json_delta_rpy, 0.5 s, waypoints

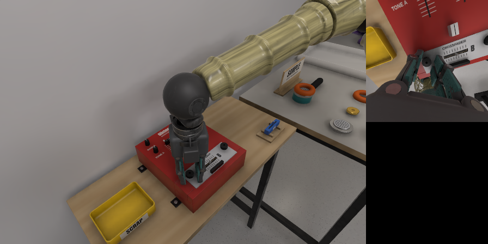R 506 -18 96, 0 0 -100, -45 -89 0, 30. Camera 208 162 564, 66 -37 -65, -54 -84 -6

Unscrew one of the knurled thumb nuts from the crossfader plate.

{"arm": {"position": {"x": 0.4, "y": -0.7, "z": 0.5}, "rotation": {"roll": 0.0, "pitch": 0.0, "yaw": -61.8}}}
